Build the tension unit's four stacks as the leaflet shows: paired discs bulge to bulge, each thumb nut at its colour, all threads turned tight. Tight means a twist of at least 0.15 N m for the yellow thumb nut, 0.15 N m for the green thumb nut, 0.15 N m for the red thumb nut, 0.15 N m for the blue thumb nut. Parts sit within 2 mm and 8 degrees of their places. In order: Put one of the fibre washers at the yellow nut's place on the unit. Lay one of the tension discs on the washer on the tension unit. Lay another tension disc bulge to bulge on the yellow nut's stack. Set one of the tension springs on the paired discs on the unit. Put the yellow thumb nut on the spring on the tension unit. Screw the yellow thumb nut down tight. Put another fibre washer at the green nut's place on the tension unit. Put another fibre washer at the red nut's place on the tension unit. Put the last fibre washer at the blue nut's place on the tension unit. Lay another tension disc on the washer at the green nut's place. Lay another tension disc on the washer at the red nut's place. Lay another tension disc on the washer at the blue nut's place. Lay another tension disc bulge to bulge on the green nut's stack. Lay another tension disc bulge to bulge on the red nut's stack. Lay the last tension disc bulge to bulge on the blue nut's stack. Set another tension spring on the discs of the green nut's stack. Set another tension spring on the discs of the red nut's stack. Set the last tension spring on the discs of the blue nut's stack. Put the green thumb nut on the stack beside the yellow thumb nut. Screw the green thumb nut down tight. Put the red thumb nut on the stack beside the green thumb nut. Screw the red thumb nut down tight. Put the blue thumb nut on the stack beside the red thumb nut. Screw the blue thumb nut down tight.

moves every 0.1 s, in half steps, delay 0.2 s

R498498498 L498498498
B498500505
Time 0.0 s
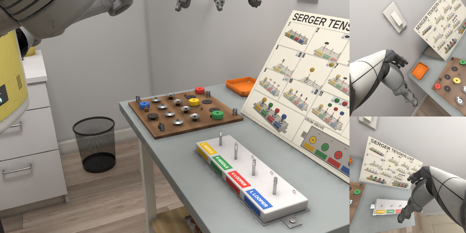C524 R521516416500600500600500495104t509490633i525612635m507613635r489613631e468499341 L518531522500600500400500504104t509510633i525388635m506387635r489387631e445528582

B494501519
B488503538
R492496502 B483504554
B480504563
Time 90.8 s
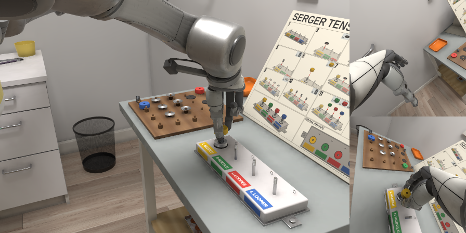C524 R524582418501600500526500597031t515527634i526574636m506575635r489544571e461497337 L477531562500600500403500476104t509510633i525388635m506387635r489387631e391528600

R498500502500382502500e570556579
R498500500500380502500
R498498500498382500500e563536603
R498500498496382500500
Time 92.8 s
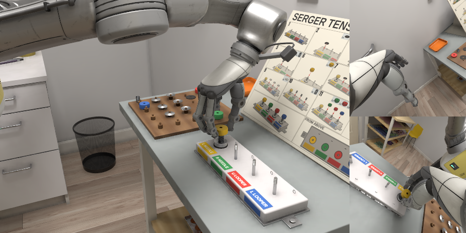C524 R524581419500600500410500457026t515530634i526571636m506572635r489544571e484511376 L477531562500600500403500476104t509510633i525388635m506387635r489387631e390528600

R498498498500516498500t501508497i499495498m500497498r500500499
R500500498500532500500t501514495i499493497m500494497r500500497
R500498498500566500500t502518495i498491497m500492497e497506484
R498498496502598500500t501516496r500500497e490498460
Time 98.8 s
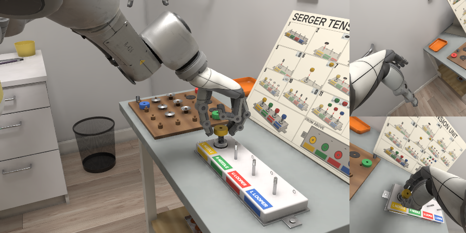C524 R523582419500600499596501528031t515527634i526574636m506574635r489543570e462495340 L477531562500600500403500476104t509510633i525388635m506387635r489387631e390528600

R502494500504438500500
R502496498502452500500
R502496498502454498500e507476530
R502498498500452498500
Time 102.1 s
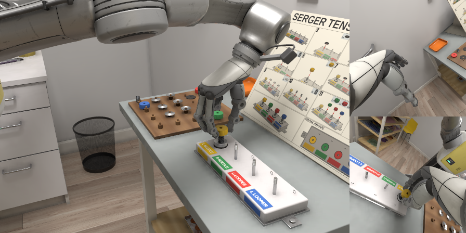C524 R524582419500600500404500470021t515531634i526568636m507569635r489543570e484511376 L477532562500600500403500476104t509510633i525388635m506387635r489387631e390528600

R498498496502618500500t501517495m500492497r500500497e477486431
R498498494502618500500t501516495r500500497
R496498496502618500500t501516495r500500497
R496498496502618500500t501516495r500501497
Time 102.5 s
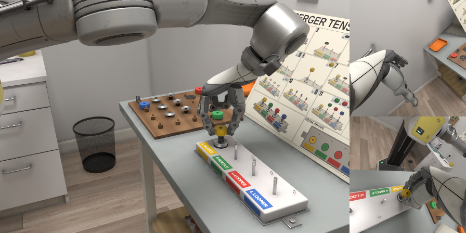C524 R524582419500600500411501545020t516532634i526568636m507568635r489543566e481509365 L477531562500600500403500476104t509510633i525388635m506387635r489387631e390528600

R496498496502620500500t501517495r500501497
R498498496502620500500t501517495
R498498496502616498500t501516495r500501498e440436453
R496498498504590498500t501516495i498489497
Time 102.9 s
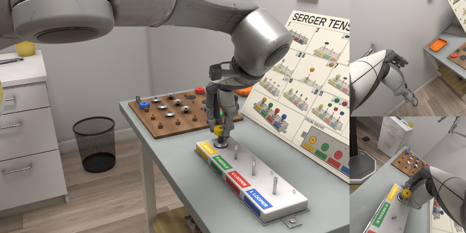C524 R523582419500600499463501593020t516532634i526568636m507568635r489544563e471504347 L477531562500600500403500476104t509510633i525388635m506387635r489387631e390528600

R496498498502560498500t501516496r500502499
R496498498502540498500t501516496
R496498498500534498500t501516496
R498498498500534498500t501516495
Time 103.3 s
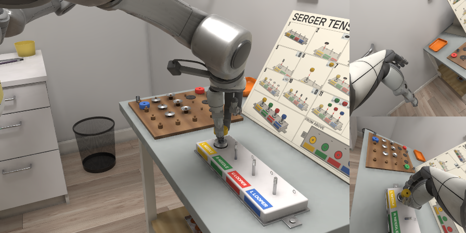C524 R523582418499600500530500595020t516532634i526568636m507568635r489546561e461492341 L477531562500600500403500476104t509510633i525388635m506387635r489387631e391528600

R498500498500534498500t501516495e494440550
R500498496500534498500t501516495e496448546
R498498496500530500500t501516495e497480516
R496500500500526502500t501516496e499516480
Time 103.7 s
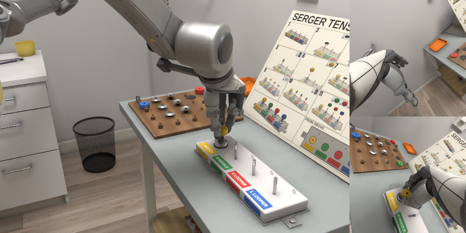C524 R523582418500600500549500587020t516532634i526569636m507568635r489547561e458481348 L477531562500600500403500476104t509510633i525388635m506387635r489387631e391528600

R494500500500526500500t501516496
R496500498500526500500t501516495
R496500498502526498500t501517495
R496498498500526498500t501516495
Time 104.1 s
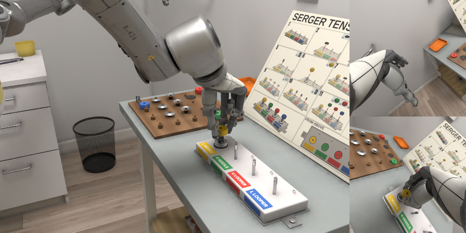C524 R523582419500600500567500574020t516532634i526569636m507568635r489547561e457482345 L478531562500600500403500476104t509510633i525388635m506387635r489387631e391528600

R498498498500526500500t501516495e505536480
R498500498500526500500t501516495
R498498498500528500500t501516495e509534488
R496498500500552500500t501516495
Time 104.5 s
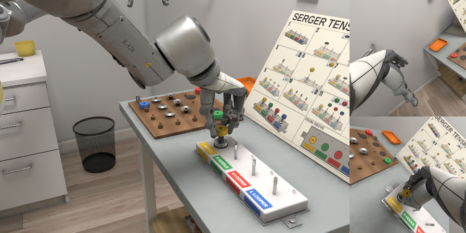C524 R523582419500600500579500561020t516532634i526568636m507568635r489547561e457490338 L477532562500600500403500476104t509510633i525388635m506387635r489387631e390528600

R498500500500586500500t501516495
R498498500500610500500t501516496
R498498500500618500500t501516495e554490582
R498500500498620500500t501516495
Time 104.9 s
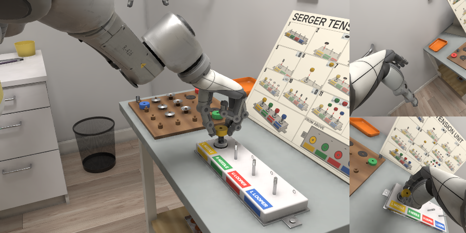C524 R523582419500600501598500520020t516532634i526568636m507568635r489547561e460495338 L477531562500600500403500476104t509510633i525388635m506387635r489387631e390528600

R498498500496620500500t501516495e555480618
R498498500496618500500t501517495i499490497
R500498500496618502500t501517495e541492614
R500498500498618502500t501517495e533496611
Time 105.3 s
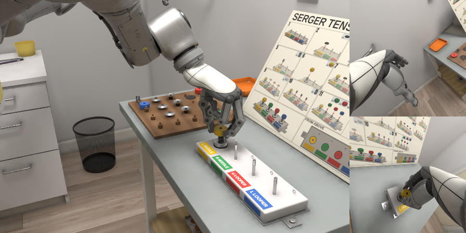C524 R523582419500600502581501441020t515531634i526568636m507568635r489547561e470492355 L477531562500600500403500476104t509510633i525388635m506387635r489387631e391528600

R500498500498616502500t501518495i498491497m499494498e526500601
R498498500498592502500t501518495
R498498500498558502500t501518495
R498498498498526502500t501517495
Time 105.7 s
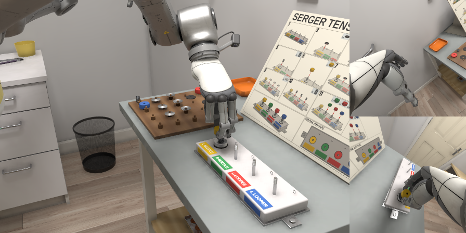C524 R523582419501600501522501402020t515531634i526567636m507567635r489547561e477491375 L477531562500600500403500476104t509510633i525388635m506387635r489387631e391528600

Rt501517495
Rt501517495
Rt501517495
Rt501516495i499491497
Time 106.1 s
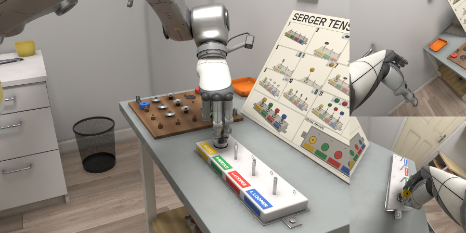C524 R523582419500600500495500400020t515531634i526568636m506567635r489547561e478492381 L477531562500600500403500476104t509510633i525388635m506387635r489387631e390528600

R498498500502498500500t500507498i499496499m500497499
R498498500502494500500t500499500i500501500m500501500
R498498498500480502500
R498498498500462502500t500499500
R498498498500434500500t500499500i500501500m500501500e489490466
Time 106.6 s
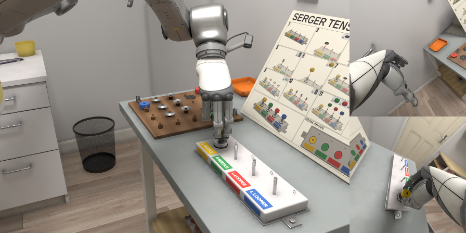C524 R523582419501600500498500400023t515530634i526569636m506569635r489547561e478492380 L477531562500600500403500476104t509510633i525388635m506387635r489387631e390528600

R498498498500406500500t500498500i500502500m500502500
R496498498500388500500t499496500i500504500m500505500
R496500498502382500500t500498500e470504403
R496500496502382500500i500503500r500499503
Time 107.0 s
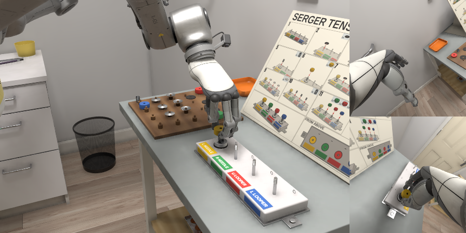C524 R524582419500600500549500413026t515529634i526571636m506571636r489547561e476490373 L477532563500600500403500476104t509510633i525388635m506387635r489387631e390528600

R496500496502382500500r500498506
R498500494502384500500m501500500r500497507e453526392
R498500494502384500500i500500499r500499506
R498500496502384500500r500499504e453514424
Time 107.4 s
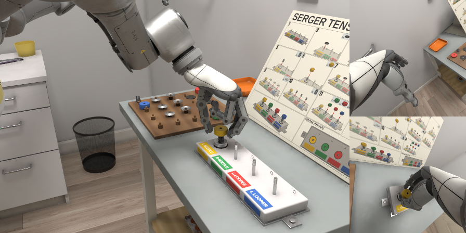C524 R523582419500600499595500467031t515527634i526575636m506574636r489545564e468492352 L477531562500600500403500476104t509510633i525388635m506387635r489387631e390528600

R498500496504384500500r500500503
R500496496504404500500e475480485
R502496496504432500500e491460516
R502496498502452500500
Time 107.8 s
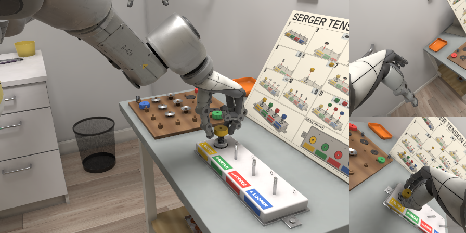C524 R522582419500600499583501555031t515527634i526575635m507574636r489544571e459494337 L477531562500600500403500476104t509510633i525388635m506387635r489387631e390528600

R502496498502460500500e506450548
R502498498500462500500e509476532
R502498498500460498500
R498502498498446500500
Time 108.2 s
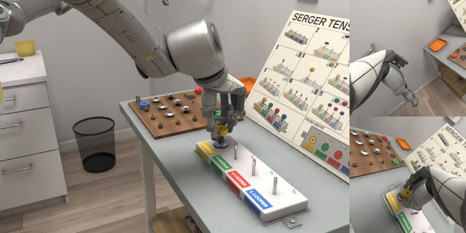C524 R523582418500600500562500579031t515527634i526575635m507574636r489544571e457485342 L477531562500600500403500476104t509510633i525388635m506387635r489387631e390528600

R496500496498434500500
R496498498500426502500
R498496500500412502500e545570518
R498498500500394502500
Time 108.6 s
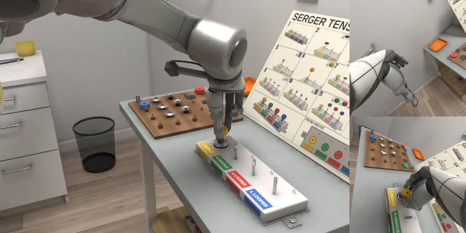C524 R523582418501600500524500597031t515527634i526575635m507574636r489544571e461495338 L477531562500600500403500476104t509510633i525388635m506387635r489387631e390528600

R498498502500384502500e567558571
R498500500500380502500
R498500500498380500500e565540601
R498500498498382500500
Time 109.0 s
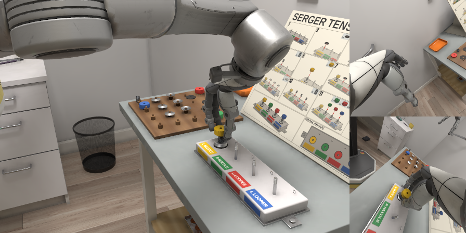C524 R524582418501600501453500588031t515527634i526575635m507574636r489544571e470508344 L477531562500600500403500476104t509510633i525388635m506387635r489387631e390528600

R498498500496382500500e547520608
R498500498496382500500e537508602
R498498500496382498500
R498498498496384498500e517496569
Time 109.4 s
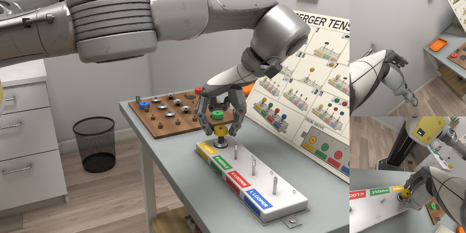C524 R524582419500600502403500524031t515527634i526575635m507574636r489544571e481514362 L477531562500600500403500476104t509510633i525388635m506387635r489387631e390528600

R500498498494418498500
R500498498494462498500
R500500496
hold
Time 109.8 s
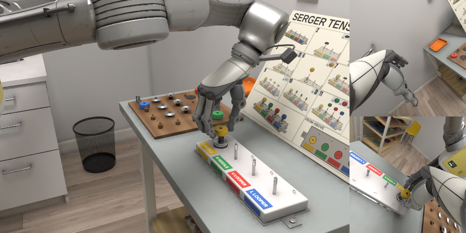C524 R523582419499600501409500459031t515527634i526575635m507574636r489544571e484513375 L477531563500600500403500476104t509510633i525388635m506387635r489387631e390528600

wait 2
Rt500501500m500499500
R498496498t501504500i500497500m500495500
R498496498500504500500i500496500m500495500
R498498498500506500500t501504500m500494499
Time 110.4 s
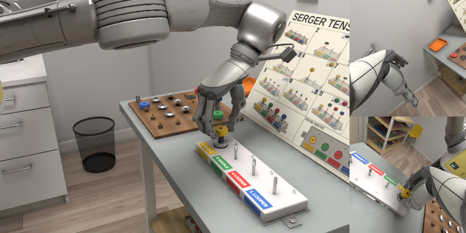C524 R524582419500600500409500458031t515527634i526575635m507574636r489544571e484513375 L477531562500600500403500476104t509510633i525388635m506387635r489387631e390528600

R498498498500514500500t501504500i500496500m500499499
R498498498502530500500t500499500i500496500
R498500496502564500500e497500484
R498500496500596500500t501506499i499499500m500497500
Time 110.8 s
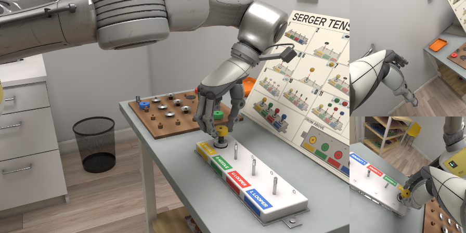C524 R523582419500600500407500462023t515531634i526570635m507570636r489544571e484513375 L477531562500600500403500476104t509510633i525388635m506387635r489387631e390528600

R498498498500614500500t502517495i498494498m499492497r500500498
R498498496502618500500t503527491i498489496m499488495r500500497e475488425
R498498496502618500500t503528490i498486495m499487494r500500497
R496498498502618500500t502527490r500500497e454472412
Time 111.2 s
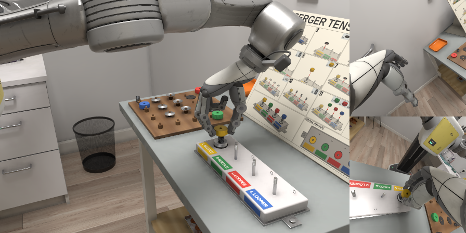C524 R523582419500600499402500520021t515532634i526569635m507569635r489544571e482513367 L477532562500600500403500476104t509510633i525388635m506387635r489387631e390528600

R496498498502618500500t502526490m500488495r500500497
R496496498502618498500t502526490r500500497e440454421
R498498498502618498500t502526490r500501497
R498498498502614498500t502526490r500501497e442430461
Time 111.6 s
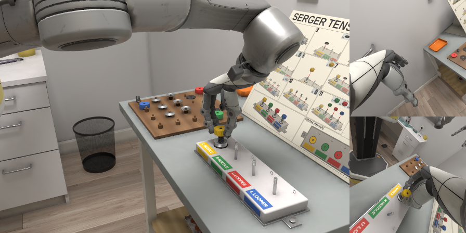C524 R523582418500600499449501586019t516533634i526569635m506568634r489544566e473507350 L477531562500600500403500476104t509510633i525388635m506387635r489387631e390528600

R496496498504586498500t502525490r500501497
R498496500504556498500t501525491
R498498500502538498500t501525491r500501498
R498498500500534498500t501526491
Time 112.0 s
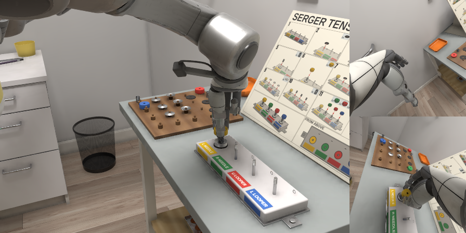C524 R523582418500600500521500598019t516534634i526569635m506569635r489545562e462494341 L477531562500600500403500476104t509510633i525388635m506387635r489387631e390528600

R498498500500534500500t501526490r500501499
R500498498498534498500t501526490e494438550
R500496498498534498500t501526490e494452542
R498496498500530500500t501526490
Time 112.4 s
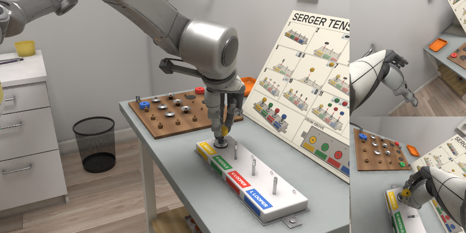C524 R523582418500600501545500589019t516533634i526569635m506568635r489546560e459484345 L477531562500600500403500476104t509510633i525388635m506387635r489387631e391528600

R494498500502528502500t501526490
R496498500502528500500t501526490
R496498498502528498500t501526490
R496498500500528500500t501526490
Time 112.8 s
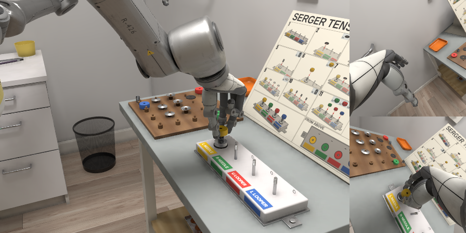C524 R523582418499600500563501578019t516533634i527569635m506568635r489546560e457480347 L478532563500600500403500476104t509510633i525388635m506387635r489387631e391528600

R498498500500528500500t501525490
R498498500500528500500t501525491e507534482
R498498500502528500500t501526490
R498498500502536500500t500526490e511538487
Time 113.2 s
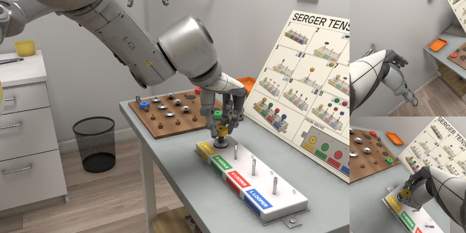C524 R523582418500600500576500565019t516533634i527569635m506568635r489546560e457488339 L477531562500600500403500476104t509510633i525388635m506387635r489387631e390528600

R498498500500566500500t500526490
R498498500500594500500t500526490
R498496502500598500500t500526490
R498496502498580500500t500526490e539490560
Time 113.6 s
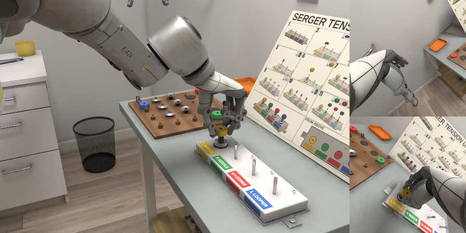C524 R523582418500600501591500541019t516533634i527569635m507568635r489546560e459495337 L477531562500600500403500476104t509510633i525388635m506387635r489387631e390528600

R498496500498546500500t500526491i497488496
R498496496498518498500t500525491m499486494
Rt500525491i498491497m499485494
Rt500525491
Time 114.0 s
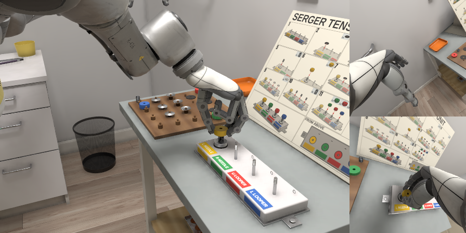C524 R523582419500600501599500489018t516534633i526566634m507570635r489546560e465494345 L478532563500600500403500476104t509510633i525388635m506387635r489387631e391528600

Rt500518494i498493498m500489496
Rt500505499i499498499m500497499
Rt500499500i499500500m499500500
R498498494500502502500i500501500m499500500
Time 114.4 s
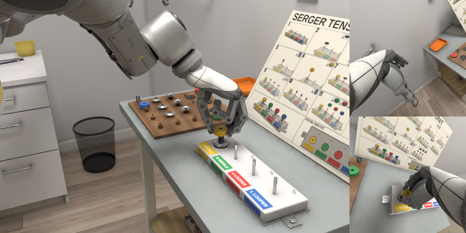C524 R523582419501600500599499488019t516534634i526566635m507571635r489546560e466494346 L477532563500600500403500476104t509510633i525388635m506387635r489387631e390528600

Rt500500499m500500499
Rt500499500i500500499m500501500
Rt500497500i500502500m500503500
Rt499493500i499507500m500506500r500499504
Rt499494500i499508500m500505500r500499506
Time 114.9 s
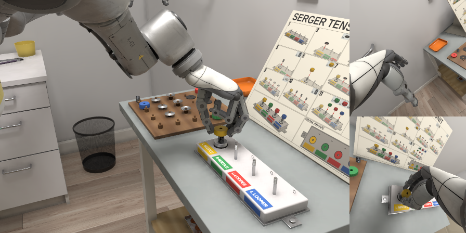C524 R523582419500600500599500487023t515531633i527569635m507573635r489546560e466494346 L477531562500600500403500476104t509510633i525388635m506387635r489387631e391528600

Ri499507500m500501500r500499506
Ri500502501r500499506
Rr500498505
Ri500499500
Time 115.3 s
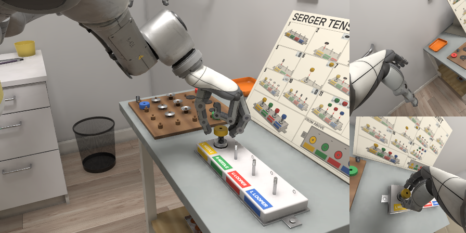C524 R523582419500600500599500487035t514525634i526576635m507578635r489545565e465494346 L477531562500600500403500476104t509510633i525388635m506387635r489387631e391528600

hold
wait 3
R500484498
R500470498
R498462498
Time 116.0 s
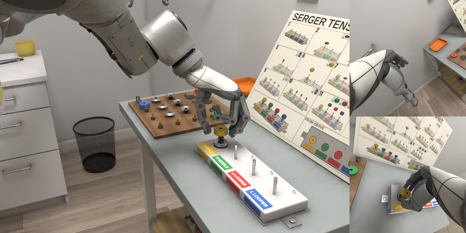C524 R523582419500600500599500487036t514524634i526577635m506577635r489543571e465494346 L477531562500600500403500476104t509510633i525388635m506387635r489387631e391528600

R496466500
R498478500
hold
hold
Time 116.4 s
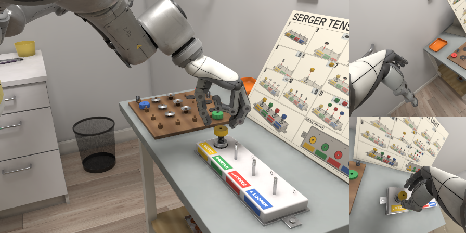C524 R523576419500600500599500487036t514524634i526577635m506576635r489543571e463492345 L477531562500600500403500476104t509510633i525388635m506387635r489387631e391528600

R498498498
hold
Rt499497501i499505501m500496498
Rt498486503i497517503m499482485
Rt496475501i496528501m499472465
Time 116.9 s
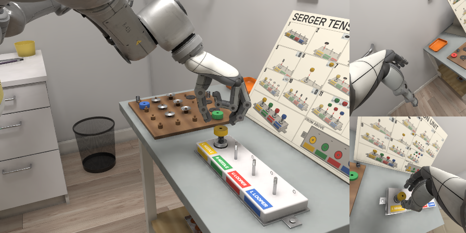C524 R523575419500600500599500487036t514524634i526577635m506576635r489543571e463491345 L477531562500600500403500476104t509510633i525388635m506387635r489387631e391528600

Rt496472498i495528497m500477456
Rt497479497i493517496m501490467
Rm501500482
Rm501500492
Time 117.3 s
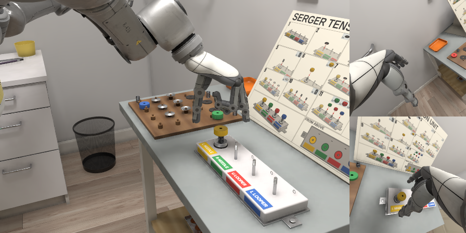C524 R523575419500600500599500487064t510497635i520608636m506547593r489543571e463491345 L477531562500600500403500476104t509510633i525388635m506387635r489387631e391528600

Rm500500496
hold
hold
R499500512502494500500t501505501i500493501
R499504528502488500500t501509501i500489501e513500517
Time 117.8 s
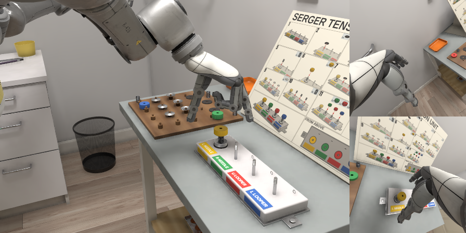C524 R523575419500600500599500487074t509489633i516612634m506547581r489543571e463491345 L477531562500600500403500476104t509510633i525388635m506387635r489387631e391528600

R502506544502482500500t502511501i500488501e519500527
R503508558504476500500t502510500i500490500e521504531
R503510572506470502500t502510499i500490497e526510535
R502514582506464502500t502510495i500490493e530514541
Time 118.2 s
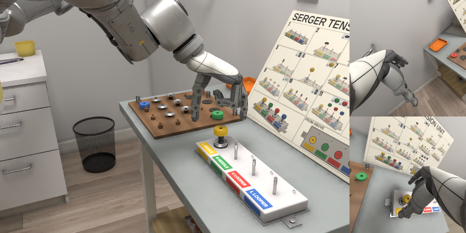C524 R523576425499600501600501496057t510500634i516599635m506547581r489543571e465491347 L477531562500600500403500476104t509510633i525388635m506387635r489387631e390528600

R502516596508458502500t502510492i500490490e536520548
R503520606510454502500t502510490i500491492e538524554
R505520608510454502500t502509493i501491496e539528562
R505522606510456500500t502510496i500496498e535528563
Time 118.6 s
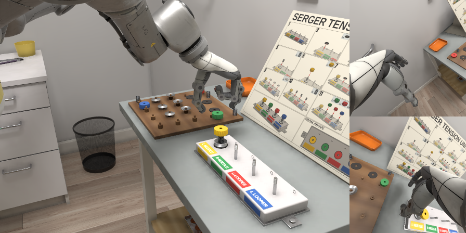C524 R524579444497600505597502523036t513514628i516585626m506547581r489543571e471493355 L477531562500600500403500476104t509510633i525388635m506387635r489387631e391528600

R504520596510458500500i500497499
R504518584508462500500t499500502i500497499
R503516568506470502500t498500503i501491498m500500498r500501499
R502516554506476500500t499495499i500498500m500500499r500500501
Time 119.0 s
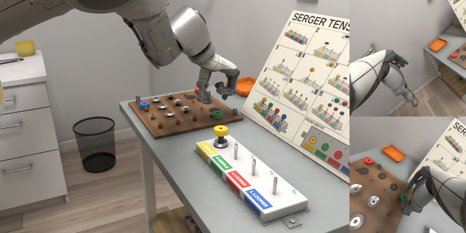C524 R525584465494599509586501551022t515524622i517578623m506547581r489543571e477497368 L477532563500600500403500476104t509510633i525388635m506387635r489387631e391528600

R501516532506484500500t500500498i500501501r500500501
R501516512504492500500m500500501
R498510502t501504499
R498504500t501506499i501495499m501500500r500500499
